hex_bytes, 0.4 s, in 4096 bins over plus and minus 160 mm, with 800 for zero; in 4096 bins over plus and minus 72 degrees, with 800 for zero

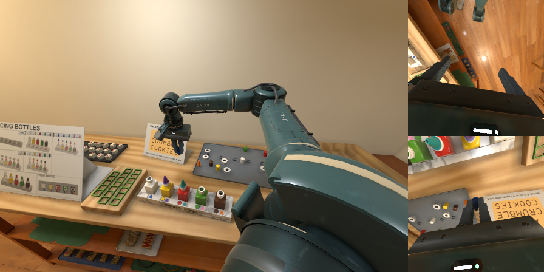R -106 351 461, 2 99 10, -98 0 20, 13. L -318 238 -13, 0 100 0, -67 0 -74, 110. Base. Head -48 31. Camera 518, 0 52 85, 100 0 0

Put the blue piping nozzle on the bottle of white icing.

BA8AB27CA8097FD817FF0800800800800800800000800800800800800
